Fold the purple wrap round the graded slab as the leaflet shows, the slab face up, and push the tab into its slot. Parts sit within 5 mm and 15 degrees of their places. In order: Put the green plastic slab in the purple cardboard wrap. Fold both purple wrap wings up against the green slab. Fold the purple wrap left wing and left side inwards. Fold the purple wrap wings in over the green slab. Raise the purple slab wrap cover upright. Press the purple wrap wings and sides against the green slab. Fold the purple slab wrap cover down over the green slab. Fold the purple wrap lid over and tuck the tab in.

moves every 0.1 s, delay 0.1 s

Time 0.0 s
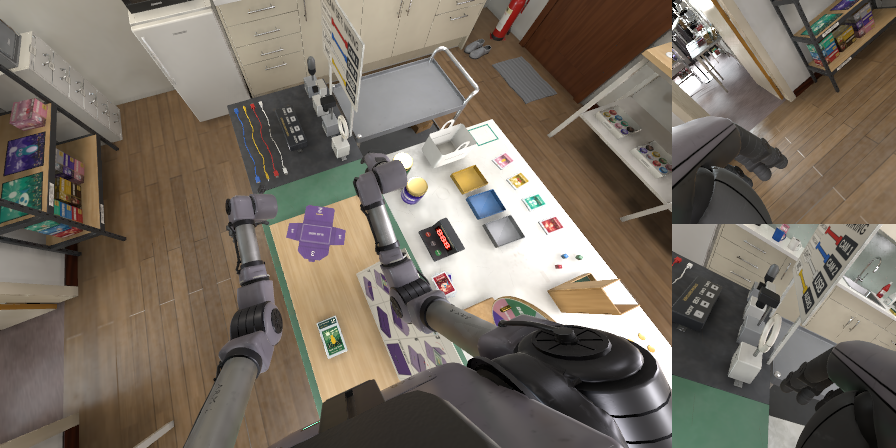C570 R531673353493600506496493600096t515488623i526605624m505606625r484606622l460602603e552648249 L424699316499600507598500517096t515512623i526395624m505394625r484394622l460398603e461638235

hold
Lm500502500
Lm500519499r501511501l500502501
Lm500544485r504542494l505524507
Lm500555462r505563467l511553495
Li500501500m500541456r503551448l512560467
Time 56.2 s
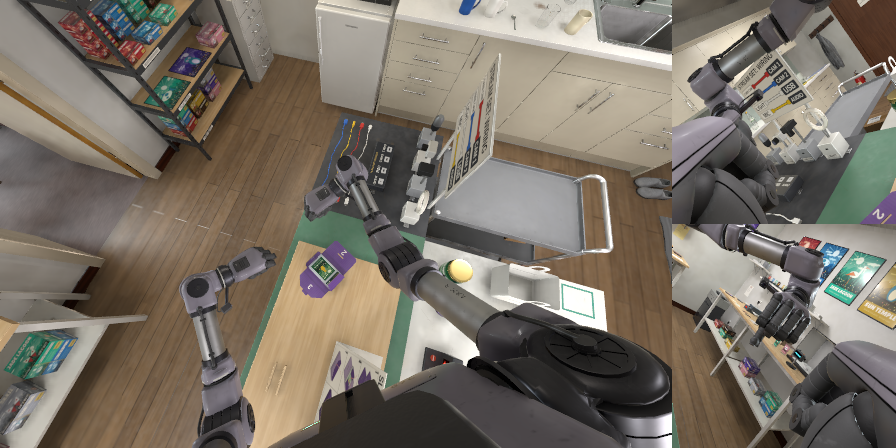C570 R477689323463589474427454450009t515518608i522542564m505540564r489538559l473536554e540641279 L449688284536590525426544449010t515483608i522458563m505457574r489460566l473462560e446654189

B514456571
B513459568
B513461563
B512464558
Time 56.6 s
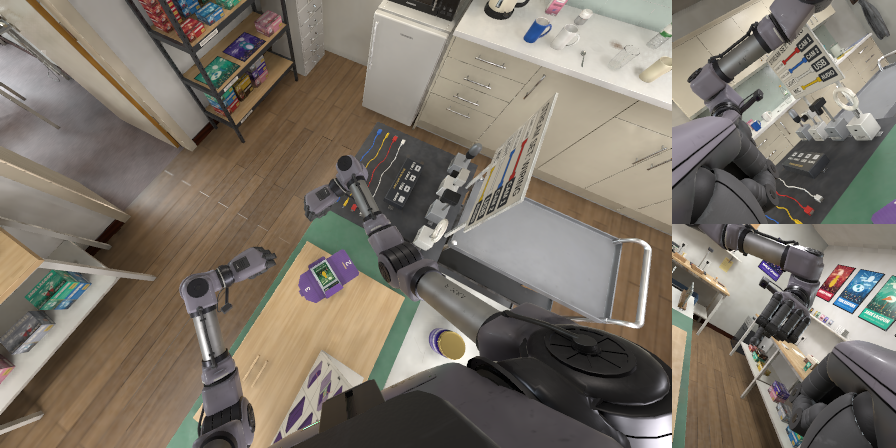C571 R481682317463589474426455450009t515518608i522542564m505540564r489538559l473536554e543634272 L452682278536590525426544450010t515483608i522458563m505457574r489460566l473462560e448647183

B510466554
B509468551
B509471546
B508475541
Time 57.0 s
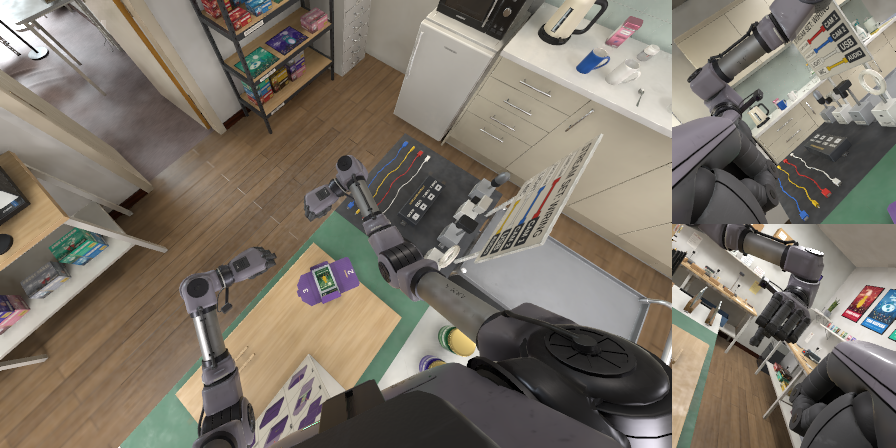C571 R478683315463589474426455450009t515518608i522542564m505540564r489538559l473536554e540635270 L449682276536590525426544450010t515483608i522458563m505457574r489460566l473462560e445648181

B506478536
B505481531
B505484526
B504487520
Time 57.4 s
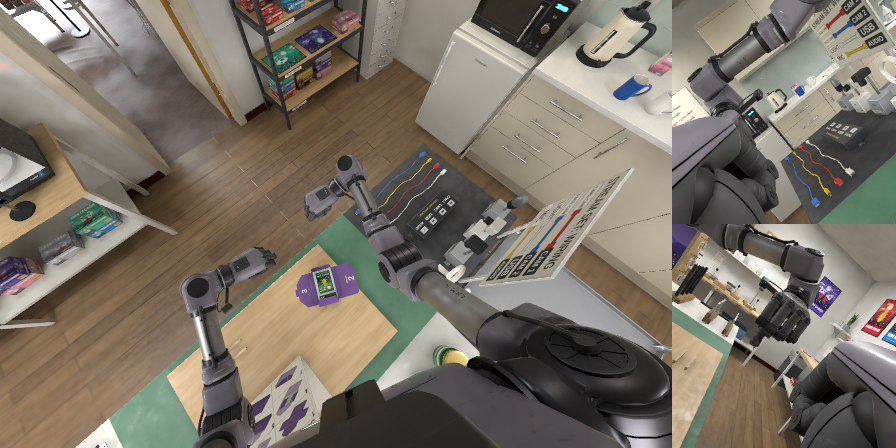C571 R478683313462589475426455451009t515518608i522542564m505540564r489538559l473536554e540635268 L449682274537590524425544450010t515483608i522458563m505457574r489460566l473462560e444648180

B502491514
B501495508
hold
hold
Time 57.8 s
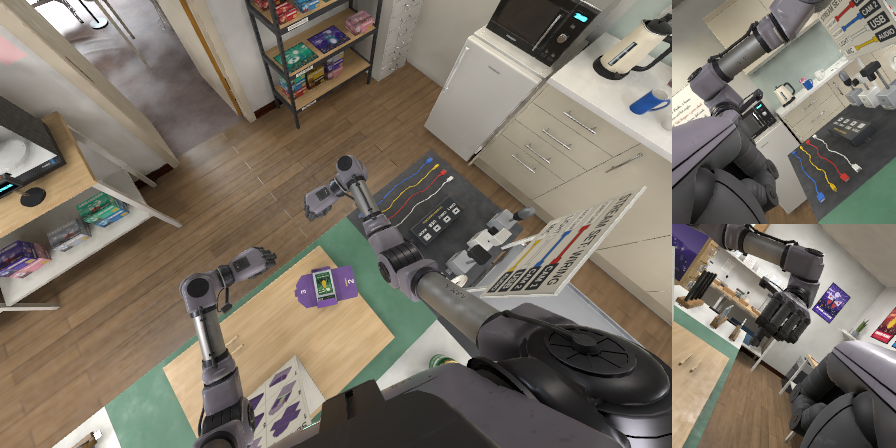C571 R480683321462589475425455452009t515518608i522542564m505540564r489538559l473536554e541635275 L450683282537590524425544451010t515483608i522458563m505457574r489460566l473462560e445649188

hold
hold
Lt500501502i500501506m500500501
Lt499511510i500494531m500494515r500500507l500500501
Lt499527513i503455552m500468536r500488531l500499517
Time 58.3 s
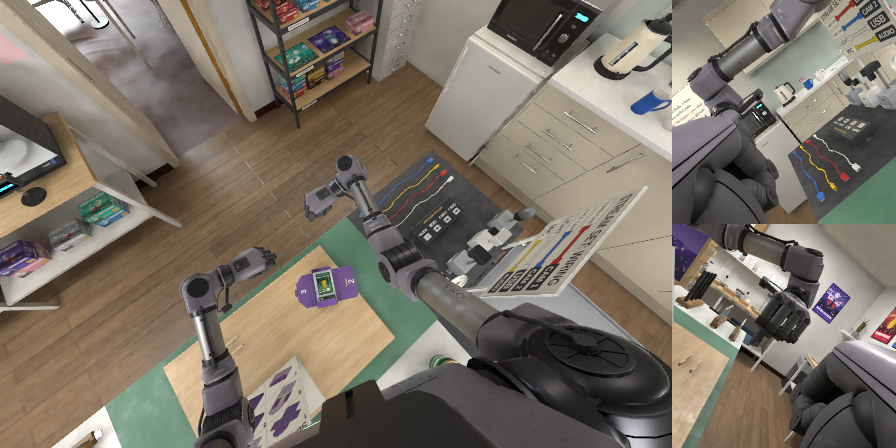C571 R480683321462589475425454452009t515518608i522542564m505540564r489538559l473536554e541635275 L450683283537590524425544451010t515483609i522458565m505457574r489460566l473462560e445649188

Lt499542505i507416536m500435534r496448547l495473542
Lt501544489i507423512m500423516r493420532l486430534
Li504456491r493422504l482416503
Li502482490r496454488l487440479
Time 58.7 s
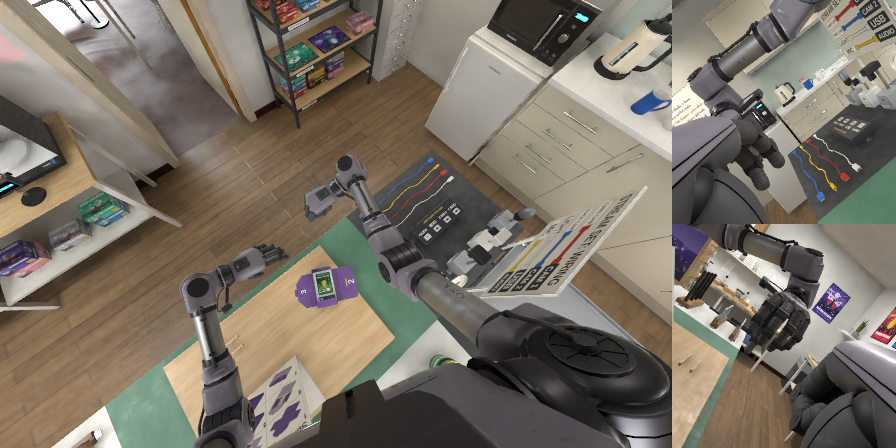C571 R480683321462589475425455452009t515518608i522542564m505540564r489538559l473536554e541635275 L450683283537590524424544451096t515519620i527386614m505397615r486414615l468436603e445649188

Lm500488494r498482490
Lt500503495r499494496l499494492
Ll500498498
Lr500499499
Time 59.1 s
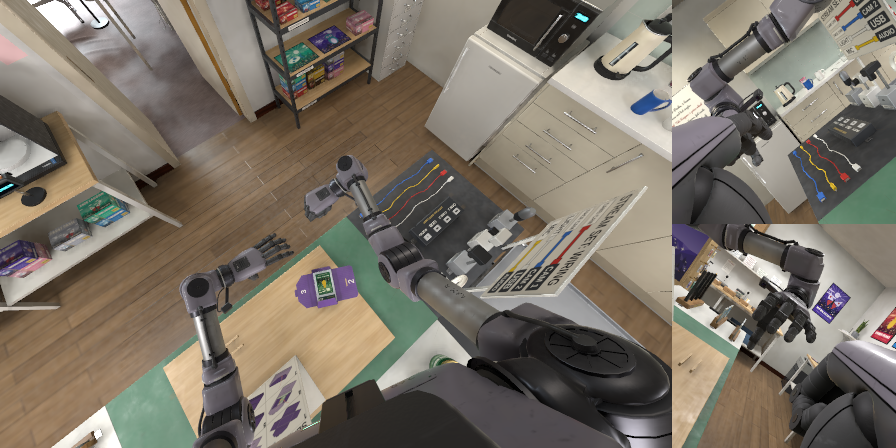C571 R480683321462589475425454452009t515518608i522542564m505540564r489538559l473536554e541635275 L450683283537590524425544451096t515537608i529368605m505368606r481368602l455376582e445649188

R502503497500501499500 L501501499499499499500
R509514487501504497500 L504506498496494495500t500501499
R516524478502506495500 L507511495493490491500
R519529474502506495500 L510516492492489489500
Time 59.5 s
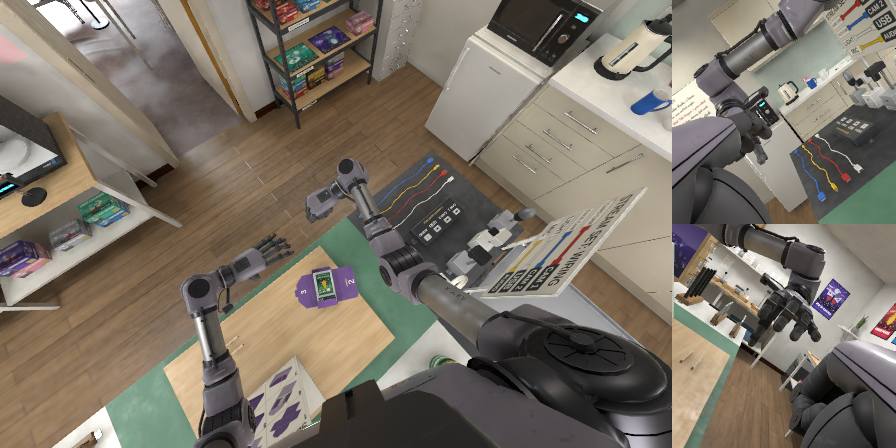C571 R482686319463590477423457453009t515518608i522542564m505540564r489538559l473536554e543638271 L451684282539589523428545447096t516537607i529368605m505367605r481367602l455375582e445649187

R519529475502505495500 L512518492492489489500
R520530475502505495500 L514521491492489489500
R519530475502505496500 L515522490492489490500
R519530475502505496500 L515523490492489490500
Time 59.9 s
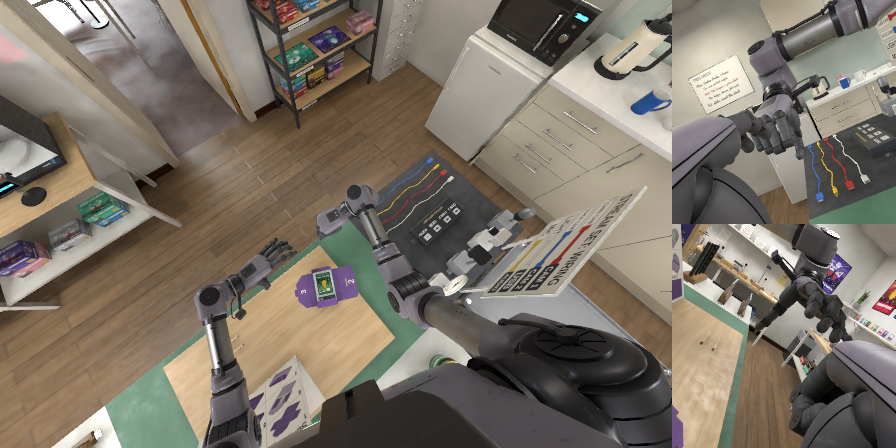C571 R490699308469593482416464459009t515518608i522542564m505540564r489538559l473536554e549646256 L456692279550584519446548431096t515537607i529368605m505367605r481367602l455375582e449649182

R520530475502504496500 L515524490492489490500
R519529476502504496500 L515524490492489490500
R519530475502504496500 L516525490491489490500
R519530475502504496500 L515525489492489490500
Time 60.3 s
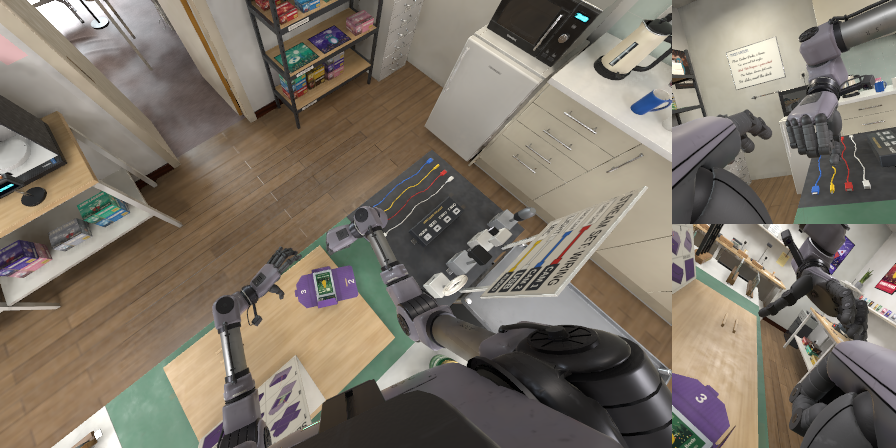C571 R499712298473595487412470464009t515518608i522542564m505540564r489538559l473536554e555649243 L464702274560578518467545417096t515537607i529368605m505367605r481367602l455375582e456649178

R518530476502505496500 L515525490492489490500
R518531476502505496500 L515526490492489490500
R518531476502505496500 L515526490492489490500
R517531477502505496500 L513525490492490490500
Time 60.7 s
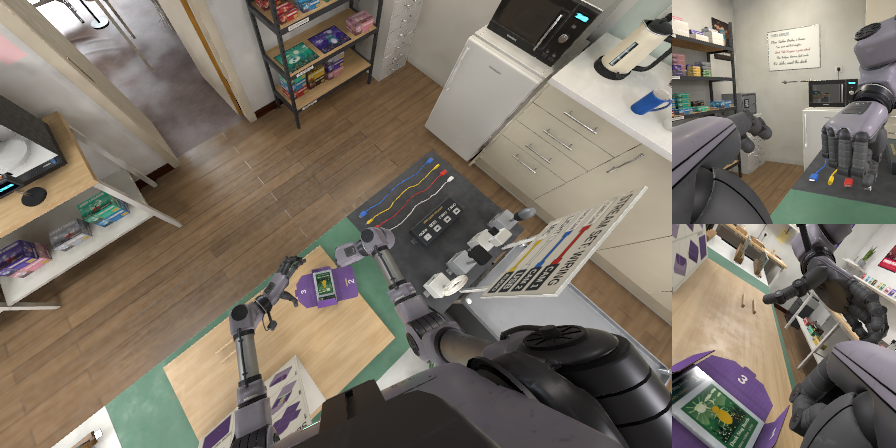C571 R508726287478597492408477470009t515518608i522542564m505540564r489538559l473536554e560650233 L471713270569570520488538408096t515537607i529368605m505367605r481367602l455375582e461649175

R517533477502505495500 L512526491492489490500
R516533480502505495500 L510526493492489490500
R513529484502505496500 L507522495493491491500
R507516492 L503511498496495496500
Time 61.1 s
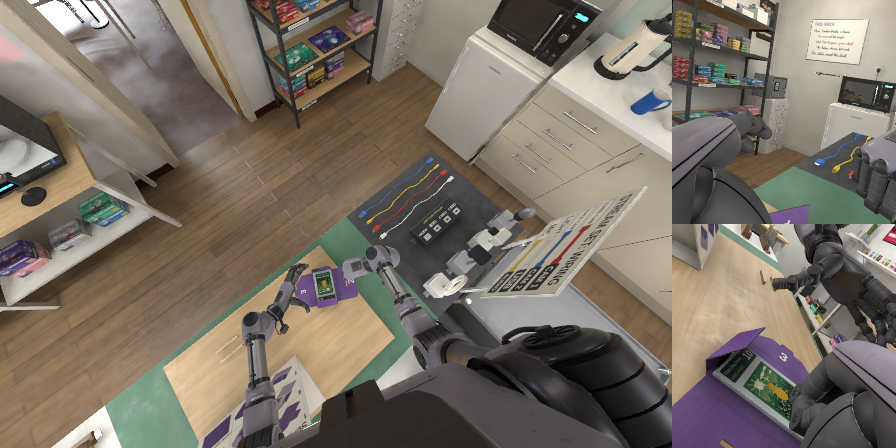C571 R515740277484599495404484476009t515518608i522542564m505540564r489538559l473536554e563650226 L476724266576561524509526404096t515537607i529368605m505367605r481367602l455375582e463649176

R502505497
R499500500500500499500 L500500500500500500500
hold
hold
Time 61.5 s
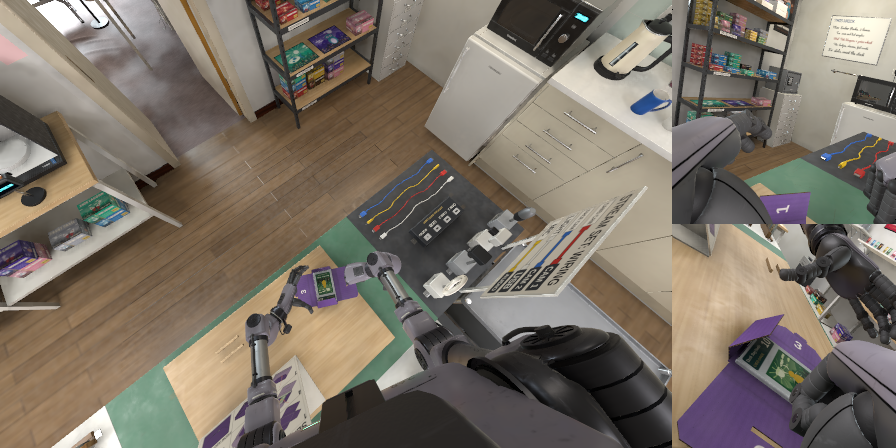C571 R517745275486599497403486479009t515518608i522542564m505540564r489538559l473536554e563650225 L477727266577559525515522404096t515537607i529368605m505367605r481367602l455375582e464649177

R492503490499500505500 L513508506
R485507480498500510500 L525516511
R486509481498500511500 L525520511
R488508487498500510500 L517521507
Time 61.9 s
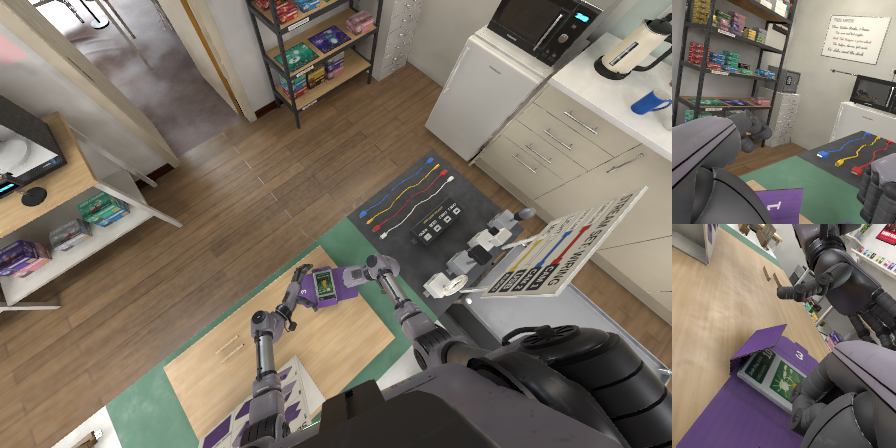C571 R514746271479598495405479479009t515518608i522542564m505540564r489538559l473536554e563650225 L483730268577558525514523404096t515537607i529368605m505367605r481367602l455375582e466650182

R492507494499500507500 L508518504
R497508498 L504515501
L501511498
L500507496
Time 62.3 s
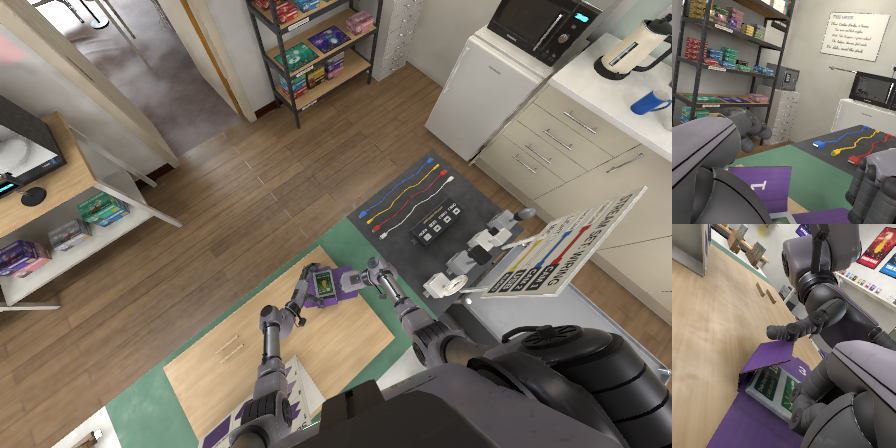C571 R510750267470595494407469479009t516518608i522542564m505540564r489538559l473536554e562650229 L488738270577558525514523404096t516537607i529368605m505367605r481367602l455375582e464650192

L500504496
hold
hold
L500500499t499498502i500502502m500502502r500502502l500502503
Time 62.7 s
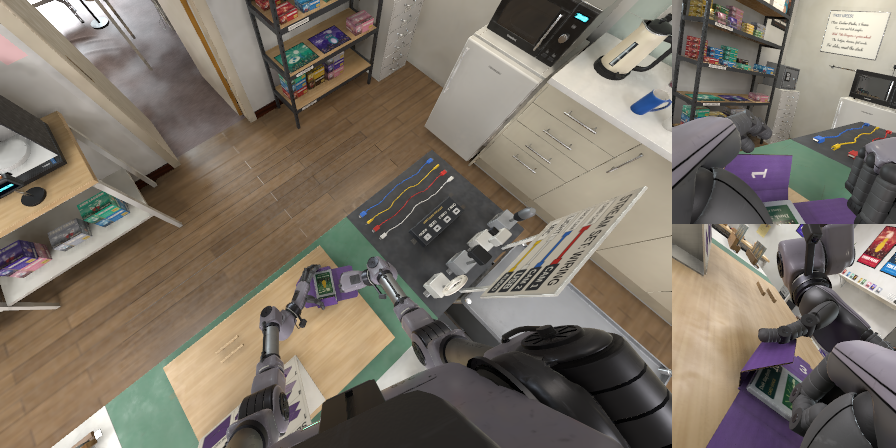C571 R510750267470595494407469479008t516518608i522542564m505540564r489538559l473536554e562650229 L488740269577559525514523404096t516537607i529368605m505367605r481367602l455375582e462650194

L500500498t500494504i499505505m500505505r501505505l501505506
L500500497t500493508i499508508m500508508r501508508l502507509
L499500496t500489509i499510509m500510509r501510509l502508509
L498501496t500488506i499511508m500511508r501511509l502509509
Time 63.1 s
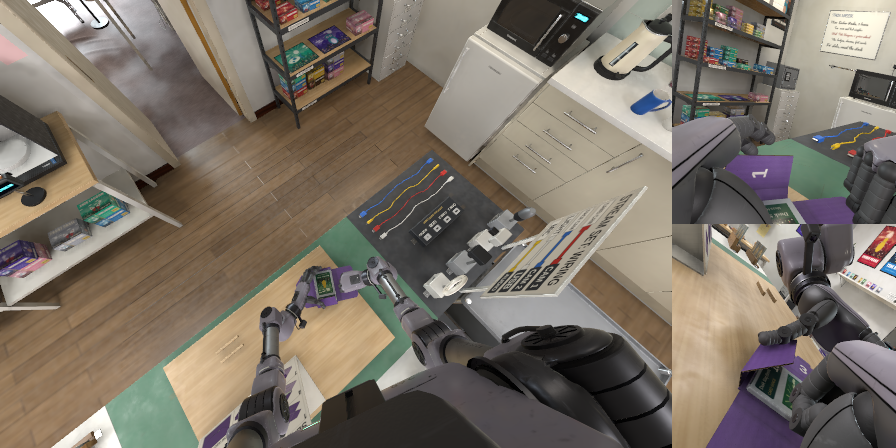C571 R510750267470595494407469479008t516518608i522542564m505540564r489538559l473536554e562650229 L488740268577559525514523404096t515531614i528374611m505373612r482373608l456381589e463650193

L497501497t500489505i499511508m500512508r501511508l502510508
L497502497t500493503i499511507m500511507r501511507l502510508
L497504497t499508496i499511507m500511507r501511507l502510507
L497504498i499511506m500511505r500500499l502509506
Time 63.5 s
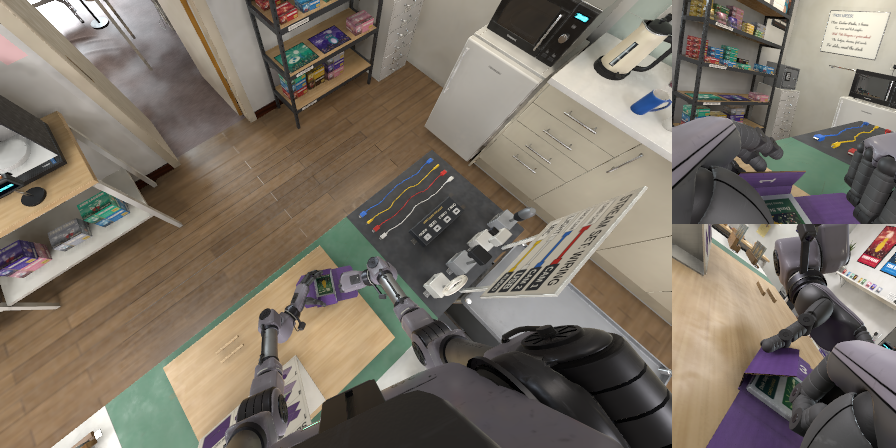C571 R510750267470595494407469479008t516518608i522542564m505540564r489538559l473536554e562650229 L487741266577558525514523404096t516519620i527388621m505387622r483386618l459393600e462650193

L497504499i499511504m500511503r500497498l502509505
L498503499i499511502m500511501l502508504
L499503500t500493504i500504501m500502500r500501500l500502501
L500503500t500491505i500499500m500498500r500501500
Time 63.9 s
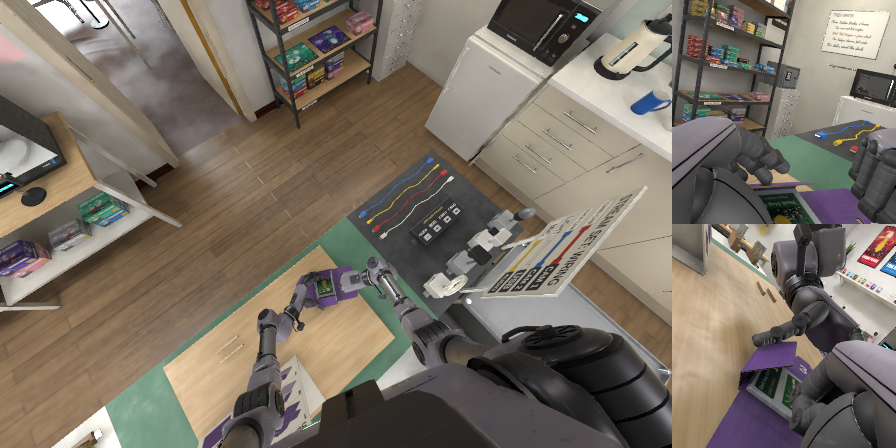C571 R510750267470595494407469479008t516518608i522542564m505540564r489538559l473536554e562650229 L486743266577559525514523404096t515530614i525402626m505400625r483385617l462404606e460650195

R500501499499500500500 L500502500t499489505i500499501m500499500l500499500
R501498500500500498500 Ll500501501
R504494502501500496500 Lr500499500
R511496508502500491500 Lt499493502i500505500m500505500l501503501
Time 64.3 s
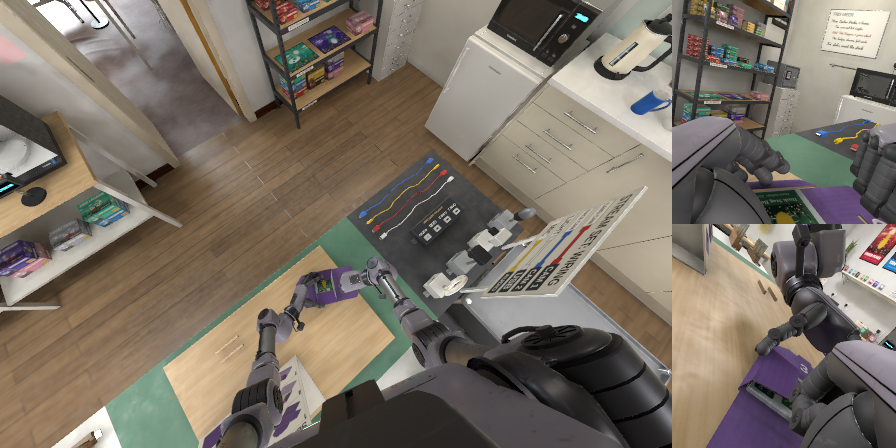C571 R510749267472596494406472479008t515518608i522542564m505540564r489538559l473536554e562650228 L486743266577559525514522404096t515520619i525401626m505399625r483386617l462404606e459650197

R516501515503500486500 Ll501503501
R515504517503500486500 L500500501t500494501r500501500
R512505516502500489500 Lt500495501i500502499m500503500l501502501
R507506510 Li500502500
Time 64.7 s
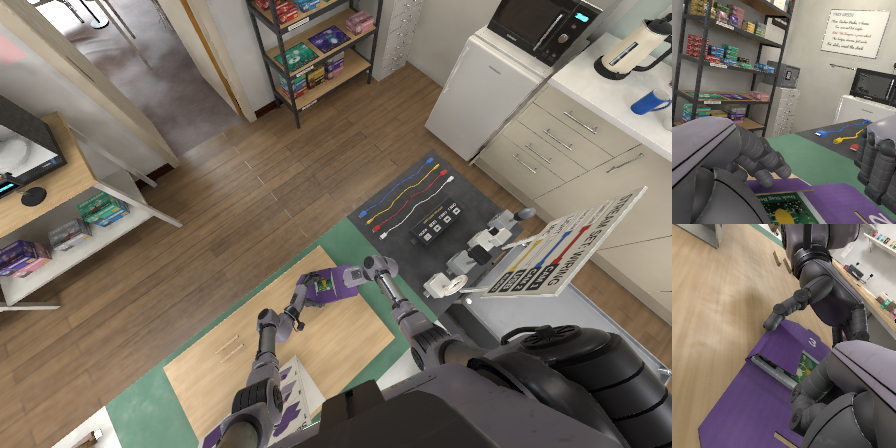C571 R517750274490599498403490479008t515518608i522542564m505540564r489538559l473536554e561650226 L486743266577559525514523404096t515515621i525406626m505403625r483385617l462407607e459650197

R502505504501500498500 Lm500502500
Lt500497501i500501500m500502500l500502501
hold
Lt500497501i500501500m500502500
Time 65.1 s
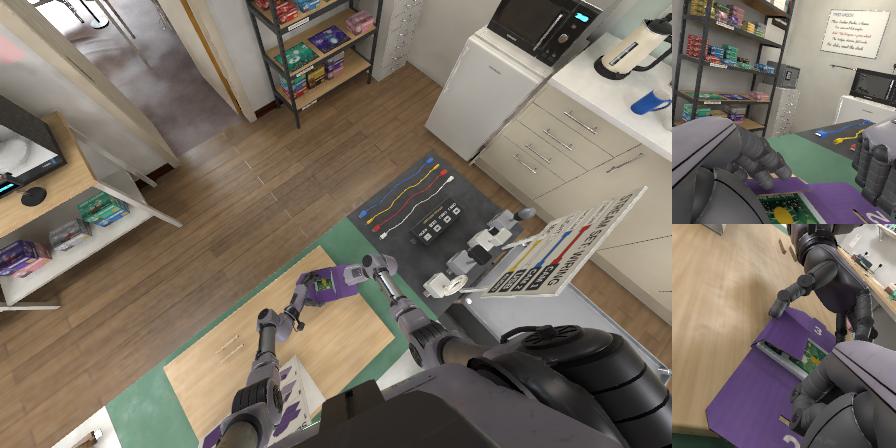C571 R518751275493600499403493478008t515518608i522542564m505540564r489538559l473536554e560650228 L486743266577559525514523404090t515512621i525408626m505405625r483385616l463409608e459650197

Lt500496502i500502500m500502500
Lt500495502i500503500m500503500l500501500
Lt500493502i500504500m500503500
Lt500491502i500504500m500504500l500502501
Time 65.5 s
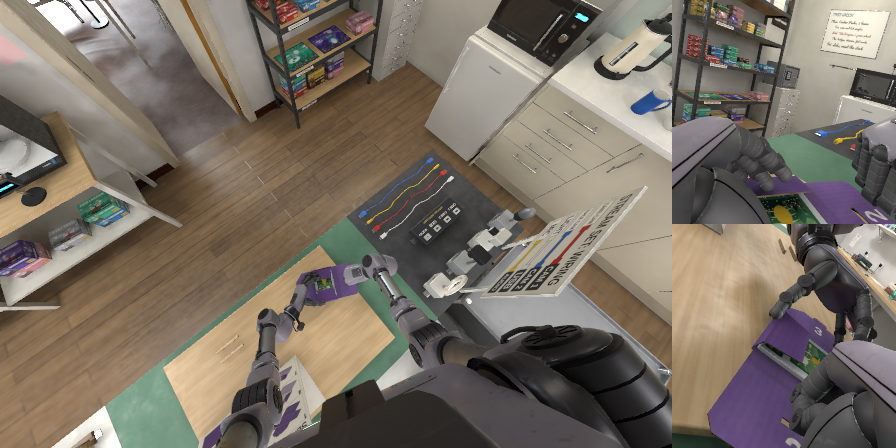C571 R518751275493600499403493478008t515518608i522542564m505540564r489538559l473536554e560650228 L486743266577559525514523404085t516509623i524410626m505407625r483385616l463411609e459650197

Lt500485504i499510500m500510500l501504501
Lt500485503i499510499m500510499l502507501
Lt500486502i499509499m500508499l502508500
Li500505499m500505500l501507499
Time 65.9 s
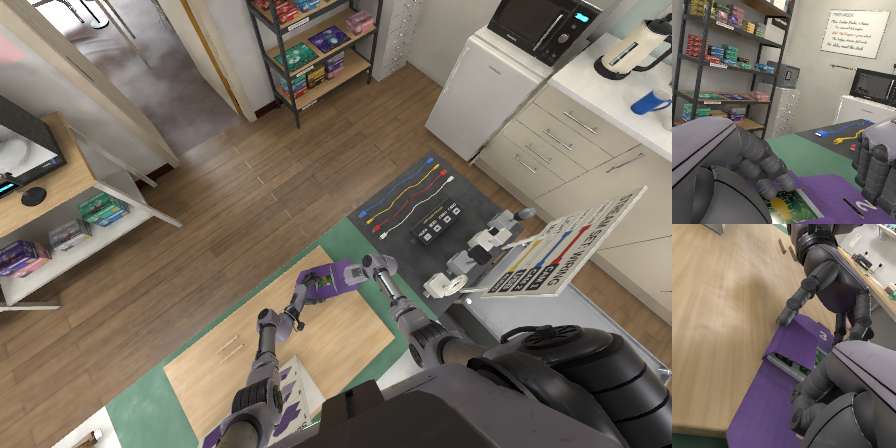C571 R518751275493600499403493478008t515518608i522542564m505540564r489538559l473536554e560650228 L486743266577559525514523404062t516496627i523421625m505417625r483385616l464417610e459650197

Lt499497500i500502500l501505500
Lt499501499i501486501m500489501r500499500l499497500
Lt499503499i502484501m500486501l497485498
Lt499504499i501487500m500488500
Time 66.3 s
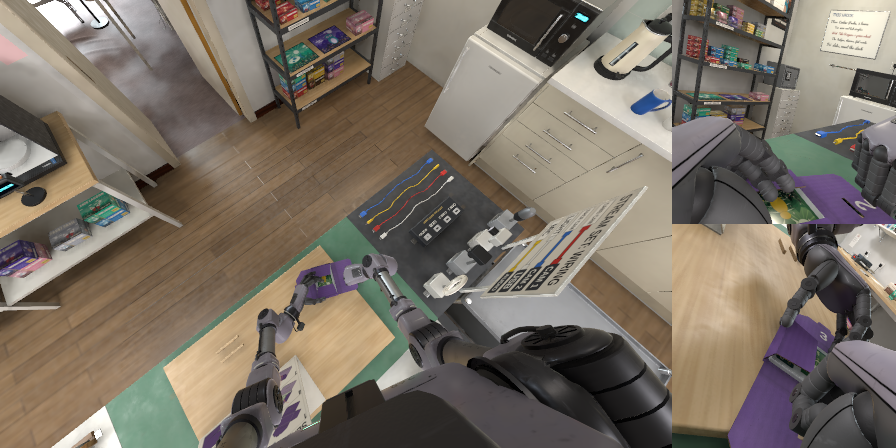C571 R518751275493600499403493478008t515518608i522542564m505540564r489538559l473536554e560650228 L486743266577559525514523404064t516494626i524416626m505414626r483384616l465419610e459650197

Lt499504499i499509499m500509499r500501500l502509500
Lt499504499i499512499
Li499509499
Lt499502500m500503500r500499500
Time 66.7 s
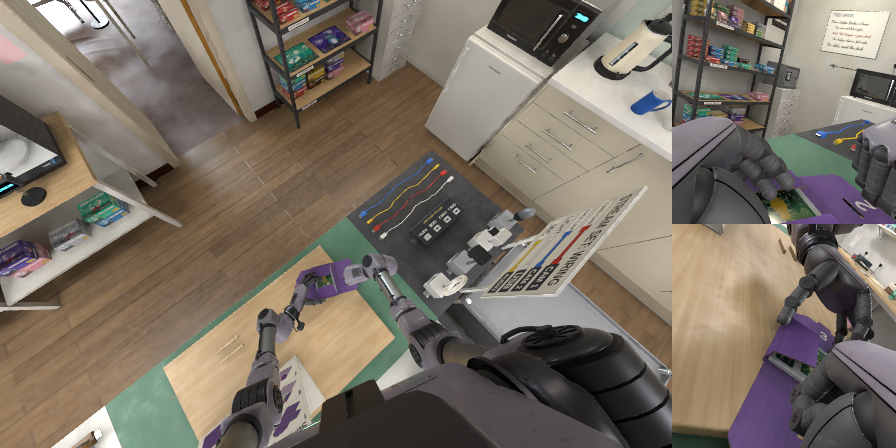C571 R518751275493600499403493478008t515518608i522542564m505540564r489538559l473536554e560650228 L486743266577559525514523404066t516500625i524420625m505418625r483385616l465422609e459650197

Ll500502500
hold
Lr500501500
hold
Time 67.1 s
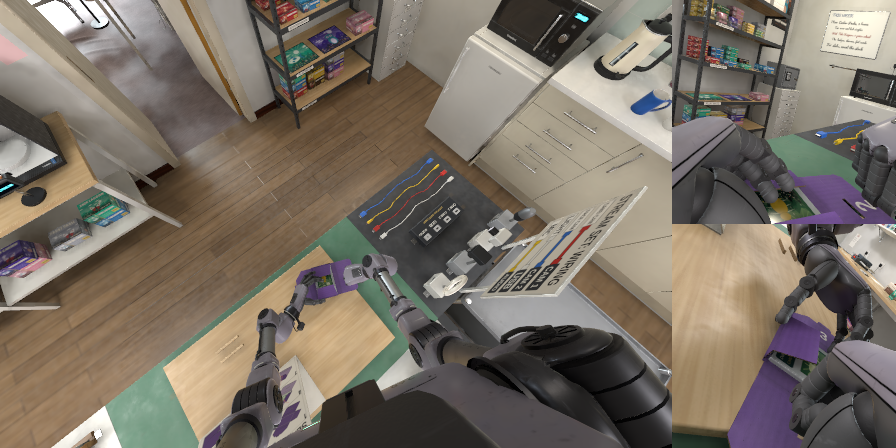C571 R518751275493600499403493478008t515518608i522542564m505540564r489538559l473536554e560650228 L486743266577559525514523404067t515501625i523420625m505419625r483384616l466423609e459650197

R500503505500498500500
R500507512500496500500 Lr500499500
R497507512500496500500
R494504504
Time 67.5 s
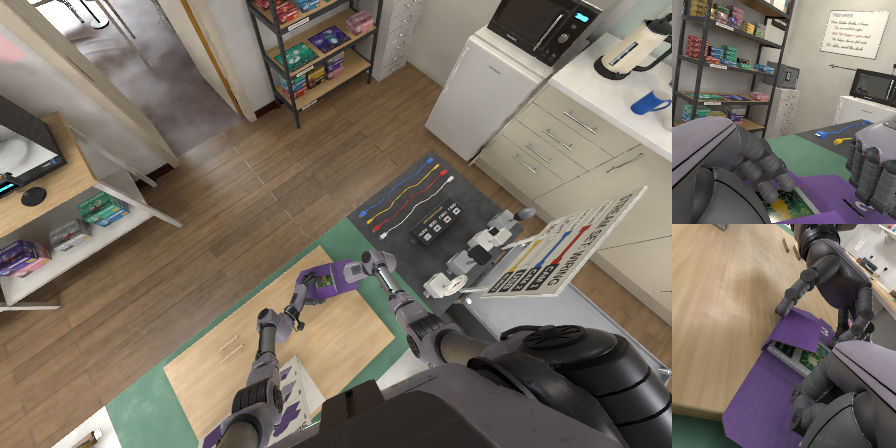C571 R518753279493600499403493475008t515518608i522542564m505540564r489538559l473536554e559650233 L486743266577559525514523404067t515502625i523420625m505419625r483384616l466423609e459650197

R493500498 Lr500501500l500501500
R494497498
R494495498
R495493498500500501500 Lr500499500
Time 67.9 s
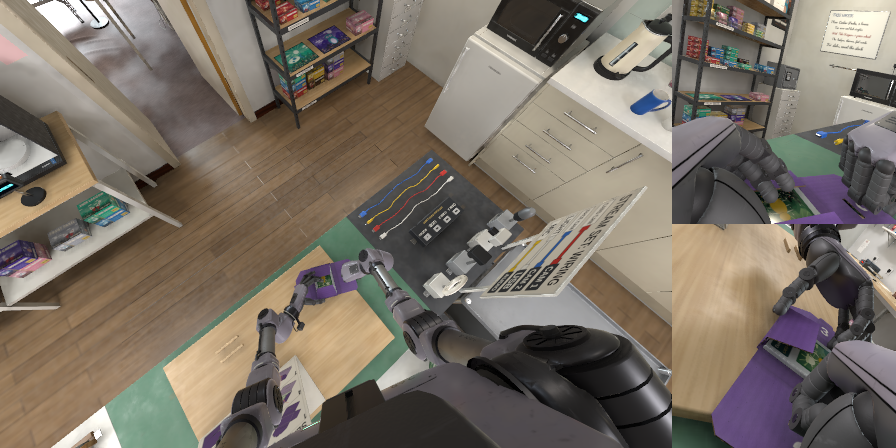C571 R516753279494600498404493474010t516516609i522542564m505540564r489538559l473536554e557650235 L486743266577559525514523404067t515502625i523420625m505419625r483384616l466424609e459650197

R497493499499500503500
R499492500499500504500
R499490500499500505500 Lr500501500
R499489499498500505500
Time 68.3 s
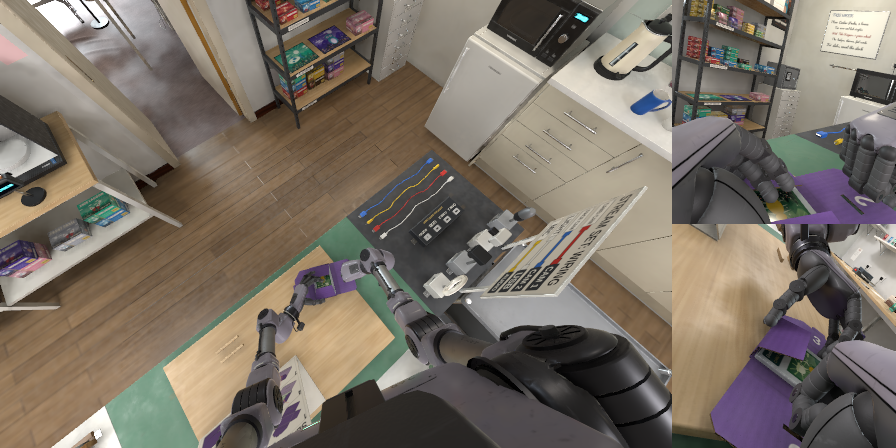C571 R515749278489599498404489474010t516516609i522542564m505540564r489538559l473536554e558650233 L486743266577559525514523404067t515502625i523420625m505419625r483383616l466424609e459650197

R498487499498500505500
R496484499498500506500
R495484498498500507500
R494486498498500507500
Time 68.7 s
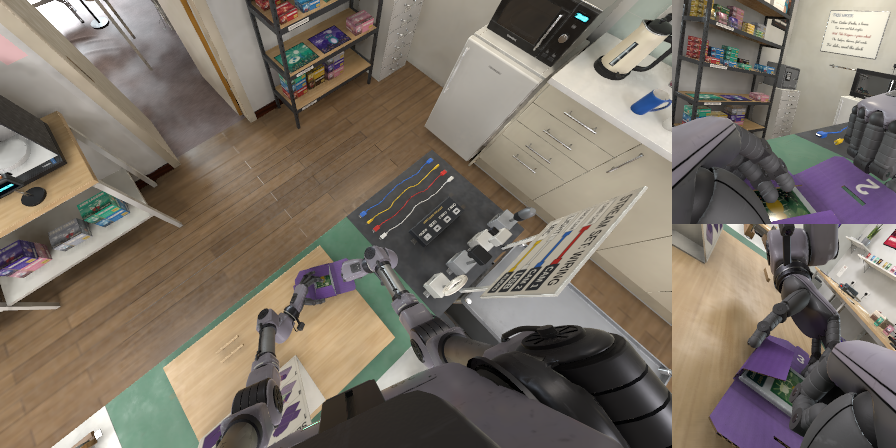C571 R513743278481598495405480474010t516516608i522542564m505540564r489538559l473536554e561650230 L486743266577559525514523404067t515502625i523420625m505419625r483384616l466424609e459650197

R492487498498500506500
R491488498499500505500
R493492498499500504500
hold
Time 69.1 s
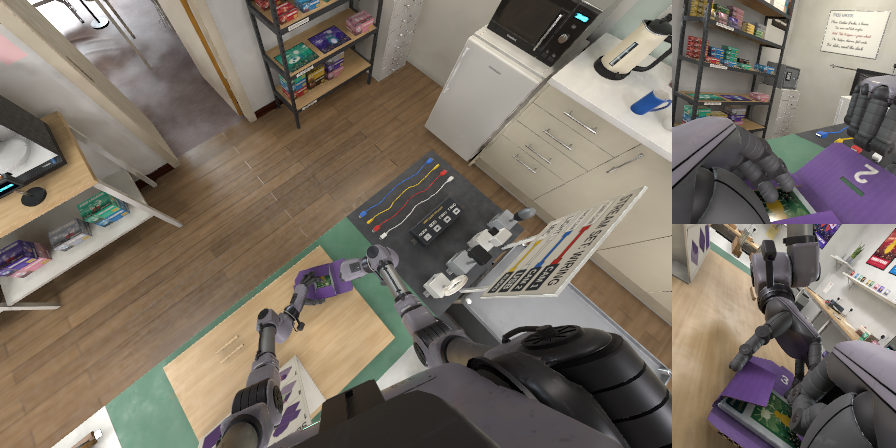C571 R510737277472596493407472475010t516517608i522542564m505540564r489538559l473536554e563650228 L486743266577559525514523404067t515502625i523420625m505419625r483384616l466424609e459650197

hold
R501502500
R507506504501500498500
R512512508501500496500
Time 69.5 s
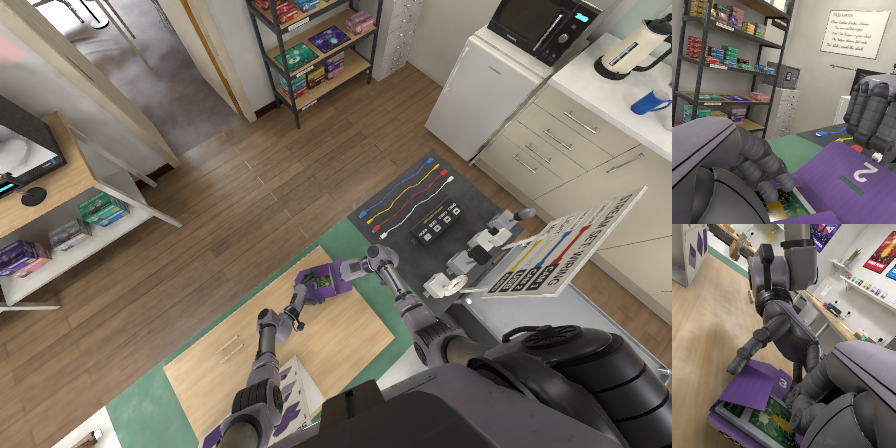C571 R510738277472596493408471475010t516517608i522542564m505540564r489538559l473536554e563650229 L486743266577559525514523404067t515502625i523420625m505419625r483384616l466424609e459650197

R515519510501500495500
R515524511502500494500
R509523508502500494500
R502518506501500495500
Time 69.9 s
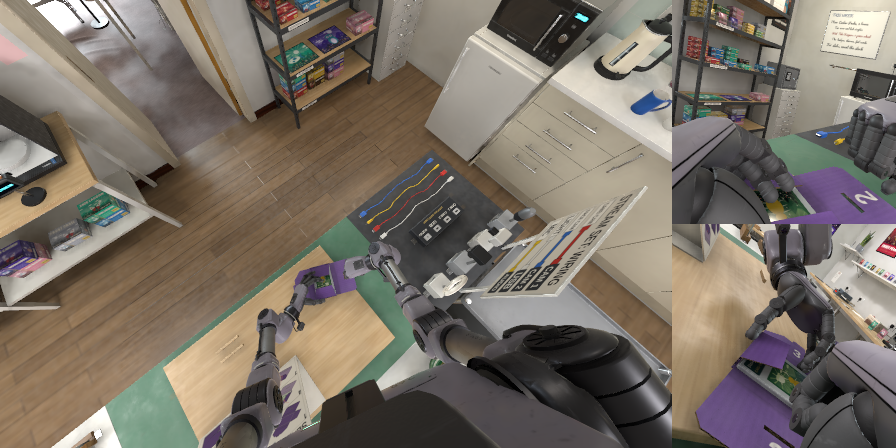C571 R516747281479598495406479474009t516517608i522542564m505540564r489538559l473536554e563650236 L486743266577559525514523404067t515502625i523420625m505419625r483384616l466424609e459650197

R497511502501500497500
R493504499
R489501497
R486498497
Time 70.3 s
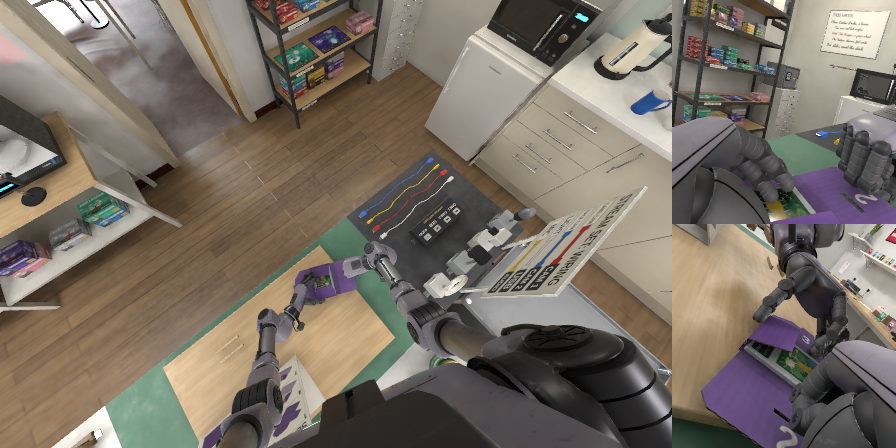C571 R514751282483598496405482474009t516517608i522542564m505540564r489538559l473536554e560650240 L486743266577559525514523404067t515502625i523420625m505419625r483384616l466424609e459650197

R489490497499500501500
R494482497499500504500
R496477498498500507500
R493476498497499510500
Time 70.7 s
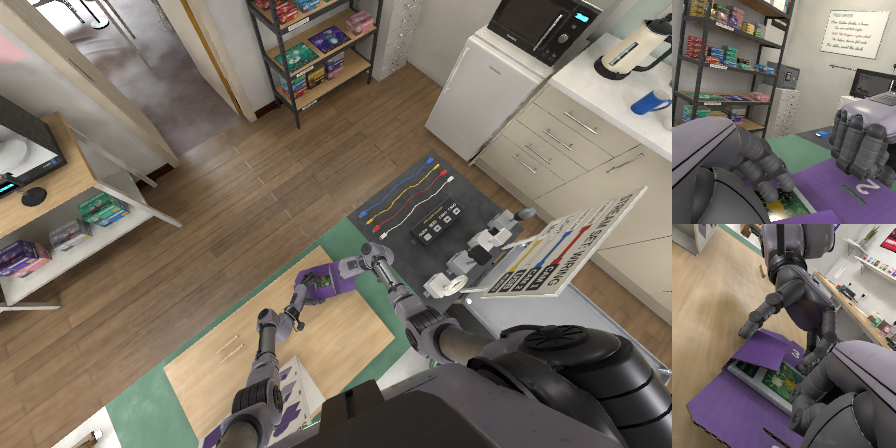C571 R510745281479598495406478474009t516517608i522542564m505540564r489538559l473536554e559650236 L486743266577559525514523404067t515502625i523420625m505419625r483384616l466424609e459650197

R488476497496500513500
R484477496496500515500 Lr500499500
R480481495496500514500
R478485494497500512500
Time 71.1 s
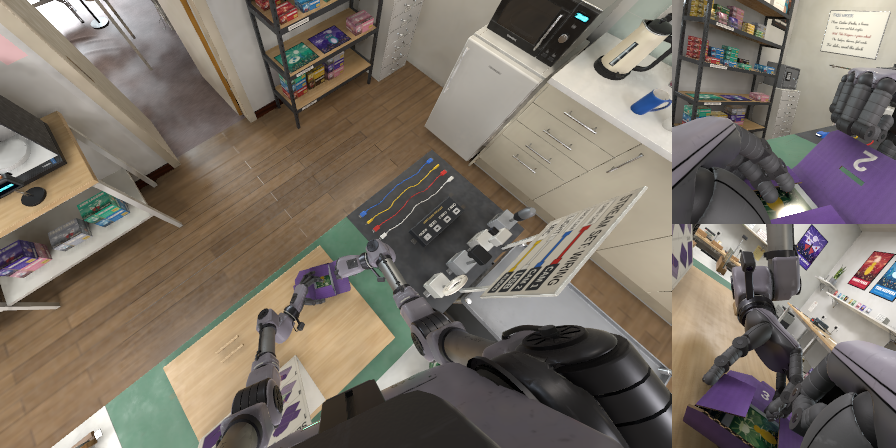C571 R504735279461591489412459476009t515517608i522542564m505540564r489538559l473536554e562650234 L486743266577559525514523404067t515502625i523420625m505419625r483383615l466424609e459650197

R474490493497500510500 Lr500501500
R474496493498500508500
R474501493499500505500
R478505494499500503500
